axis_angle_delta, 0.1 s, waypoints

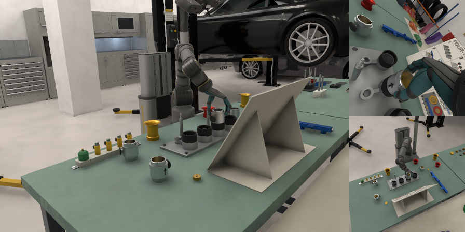R 440 -188 110, 0 0 -100, 76 65 0, 54, tips 11 5 104, 18 71 105, 3 71 105. Base. Camera 1095 -1092 419, -68 67 -28, 71 70 -4

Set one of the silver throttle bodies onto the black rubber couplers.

position: 0.0 0.0 1.3; rotation: -0.41 -0.16 -0.90 0.4; gripper: 6.7; thumb: 0.1 -0.8 -0.1; index: 0.0 1.0 0.0; middle: 0.0 1.0 0.0
base: 0.1 0.0 0.0
